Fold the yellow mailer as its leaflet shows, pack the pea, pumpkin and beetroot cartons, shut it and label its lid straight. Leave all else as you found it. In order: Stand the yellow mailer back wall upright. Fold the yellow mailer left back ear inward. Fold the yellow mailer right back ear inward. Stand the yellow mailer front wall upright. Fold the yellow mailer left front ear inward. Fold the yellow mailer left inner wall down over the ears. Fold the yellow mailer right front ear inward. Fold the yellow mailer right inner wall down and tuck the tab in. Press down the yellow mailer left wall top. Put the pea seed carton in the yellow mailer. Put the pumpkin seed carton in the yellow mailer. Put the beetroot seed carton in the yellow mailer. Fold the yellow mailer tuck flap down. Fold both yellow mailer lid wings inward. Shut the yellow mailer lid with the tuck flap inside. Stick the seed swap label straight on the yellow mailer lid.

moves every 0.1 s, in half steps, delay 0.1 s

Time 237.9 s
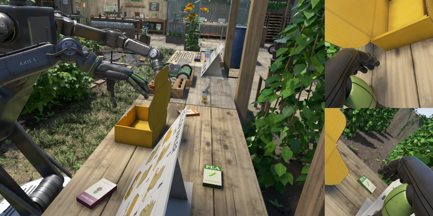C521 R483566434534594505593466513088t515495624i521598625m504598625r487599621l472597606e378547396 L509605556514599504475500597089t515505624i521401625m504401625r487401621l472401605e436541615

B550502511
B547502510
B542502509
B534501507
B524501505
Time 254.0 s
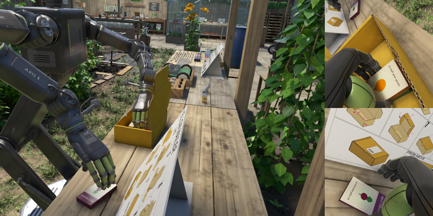C521 R461610397500600500584500446089t515495624i521599625m504598625r487598622l472599605e389508389 L484619500510599497525500597053t515487624i521419626m504419625r488420621l472422609e471552594

hold
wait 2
R501530501500496500500t500512500i500488500m500488500r500489500l500490504 Lt500494500i500503500m500501500r500501500
R504562499500492500500 Lt499500500i500501500m500501500r500501500
R501564499t500510500i500489500m500488500r500489500l500491503 L499492501t500502500i500498500m500498500r500498500l500498500
R500548500t500510500i500488500m500488500r500489500l500487501 L499478501t500504500i500496500m500495500r500495500l500495500
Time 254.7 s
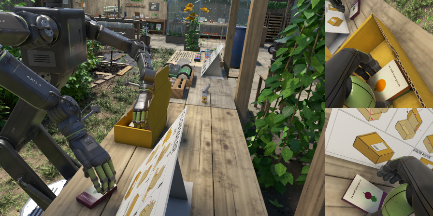C521 R461617397500600500586501449070t515504625i521589625m504589626r487590622l472591608e391514388 L484619500510599497525500597055t515488624i521419626m504419625r488420621l472422609e471552594

R497524503t500510500i500489500m500489500r500489500l500489500 L498448507t500510500i500489500m500489500r500489500l500488499
R498506504t500510500i500495500m500495500r500495500l500496500 L501420516t500512500i500488500m500489500r500488500l500487498
Rt500500499i500500499m500500499r500495500l500498500 L502416526500498500500t500508500r500491500
Rt500505499i500498499m500499499r500499499l500498500 L503426535500494500500i500497500e502458537
Rt501509499i500495499m500497499r500498499 L508448558500484500500l500497499e491460558
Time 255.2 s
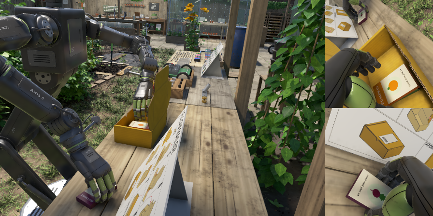C521 R462624397500600500586500449055t515510625i521580625m504580626r487579622l472580609e393519388 L485605503510599497524500597079t515500624i521406626m504407625r488407621l472407608e472545599

Rt501511500 L512470580500476500500
Rt500513499i500493500m500495500r501499500l500497500 L514482591500472500500
L513482584500472500500
L507488551500484500500
Rr500499500
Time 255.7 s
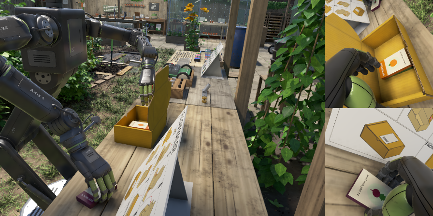C521 R462624397500600500586501449053t515511624i521579625m504579625r488579622l472575609e393519388 L488596522511599499503500600080t515501624i521406626m504406625r488405621l472404607e465537618

L499500501
hold
hold
hold
R495474510501496501500 L505490534496486504500t500487500i500510499m500512500r500513500l500510502
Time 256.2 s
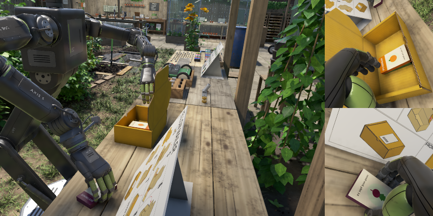C521 R462624397500600500586500449053t515511624i521579625m504579625r488579622l472575609e393520388 L489595524511599500502500600080t515501624i521406626m504406625r488405621l472404607e464537620

R494452520503488506500 L509480565493472507500l500511502
R495446538507478510500 L510476581493466507500t500488500i500510500m500512500r500512500l500510501
R494458552511472514500 L510476581493466507500t500489500i500513500m500512500r500512500l500513500
R497466555512470516500 L512478577491468508500t500490500i500512500m500511500r500510500l500506500e447478555
R497468552511468517500 L513478573491468508500t500492500i500506500m500505500r500505500l500506500e448478549
